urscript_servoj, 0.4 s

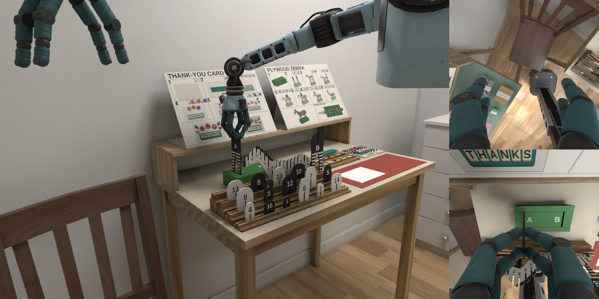R joints 87 45 -108 70 -85 69 -36, 561 -316 193, 1 1 -100, -50 -87 -1, 0, tips 19 -8 131, 19 8 130, -19 8 130, -19 -8 130. L joints 120 57 -107 89 -74 99 -59, 497 320 447, 0 0 -100, 0 -100 0, 112, tips 19 66 131, 19 -66 131, -19 -66 131, -19 66 131. Torso joints 849. Base. Camera 107 634 427, 45 -85 -26, -89 -45 -4
servoj([1.5106, 0.7856, -1.8803, 1.2178, -1.4839, 1.2099, -0.6270]) # right
rq_move(255) # right
set_thumb([0.019, -0.008, 0.131]) # right
set_index([0.019, 0.008, 0.130]) # right
set_middle([-0.019, 0.008, 0.130]) # right
set_ring([-0.019, -0.008, 0.130]) # right
servoj([2.0939, 0.9949, -1.8682, 1.5592, -1.2936, 1.7202, -1.0271]) # left
rq_move(0) # left
set_thumb([0.019, 0.066, 0.131]) # left
set_index([0.019, -0.066, 0.131]) # left
set_middle([-0.019, -0.066, 0.131]) # left
set_ring([-0.019, 0.066, 0.131]) # left
set_torso([0.849])
set_base([0.000, 0.000, 0.0000])

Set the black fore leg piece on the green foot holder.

servoj([1.4875, 0.7747, -1.8824, 1.1994, -1.4874, 1.1882, -0.6320]) # right
set_thumb([0.019, -0.004, 0.130]) # right
set_index([0.019, 0.001, 0.127]) # right
set_middle([-0.019, 0.001, 0.128]) # right
set_ring([-0.019, -0.002, 0.128]) # right
set_base([0.000, 0.000, 0.0002])
